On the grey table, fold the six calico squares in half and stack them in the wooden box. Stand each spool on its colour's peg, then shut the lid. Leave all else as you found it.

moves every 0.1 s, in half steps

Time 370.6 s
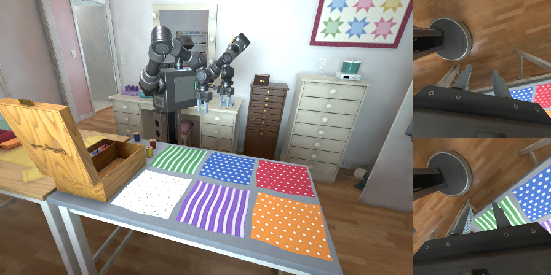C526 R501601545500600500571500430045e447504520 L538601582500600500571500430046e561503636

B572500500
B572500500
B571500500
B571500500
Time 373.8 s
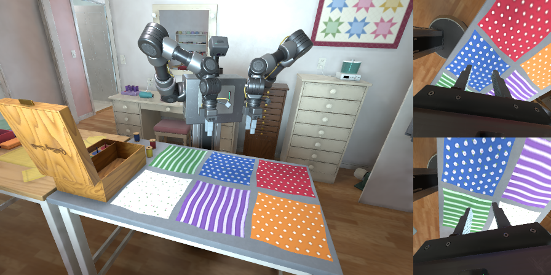C526 R502601469500600500517500402045e448504473 L554601478500600500518500402046e607503508

B500500419
B500500418
B500500421
B500500423
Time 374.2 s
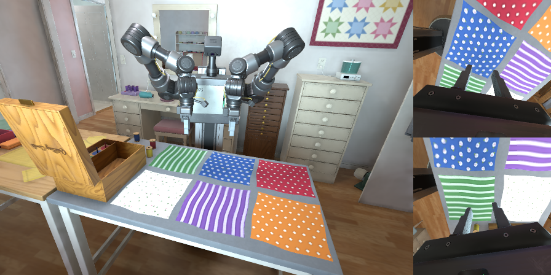C526 R477601474500600500493500400045e425504492 L530601471500600500493500400046e588503487

B500500426
B500500429
B500500434
B500500441
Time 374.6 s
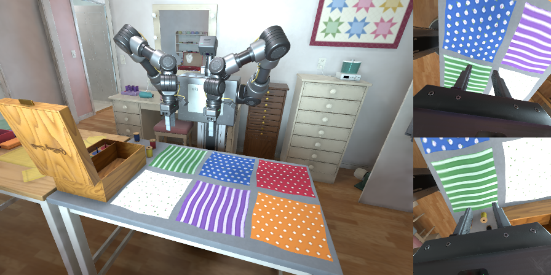C526 R458601483500600500472500404045e410504512 L508601469500600500473500404046e568503472

B500500446
B500500452
B500500459
B500500468
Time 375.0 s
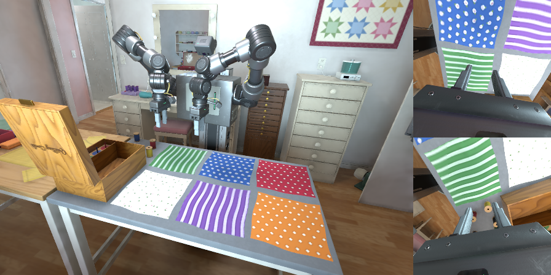C526 R446601492500600500459500409045e402504528 L494601470500600500459500409046e552503465

R502500499 L503500501 B500500475
B500500483
R504500498 B500500491
L502500499
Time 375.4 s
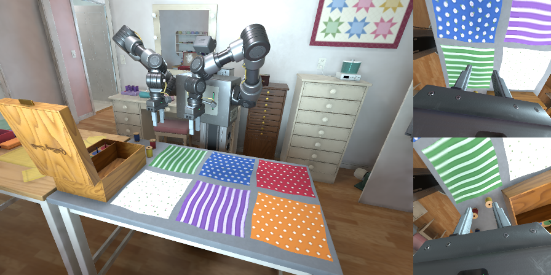C526 R443601494500600500455500411045e400504534 L489601471500600500455500410046e546503463

hold
L502500499
hold
hold
R502514504500498500500 L499514512500498500500
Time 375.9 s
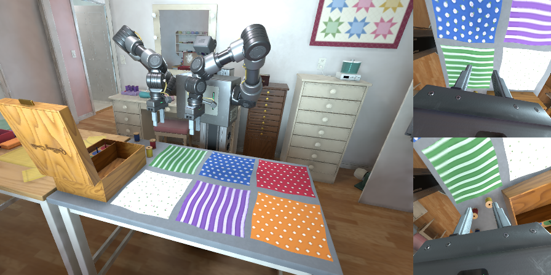C526 R443601494500600500455500411045e400504534 L490601471500600500455500410046e546503462

R506530508500496500500 L498530523500496500500
R509552513500492500500 L498550537500492500500
R510564515500490500500 L498564544500490500500
R509572518500488500500 L496574549500490500500
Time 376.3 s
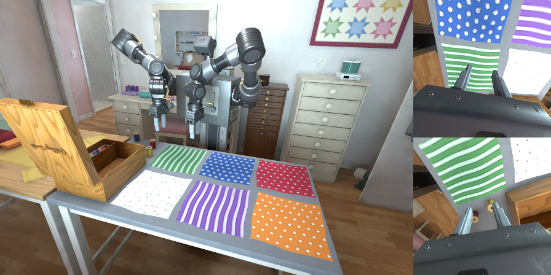C526 R444611497500600500460500409045e400509528 L489610477500600500460500408046e540507460

R509574518500488500500e503540458 L496574549500488500500e435538490
R510578515500486500500e506544454 L498576546500486500500e434542493
R510580515500486500500e507552452 L499580538501486502500e435550490
R506584508499488498500e504562451 L499586525501490502500
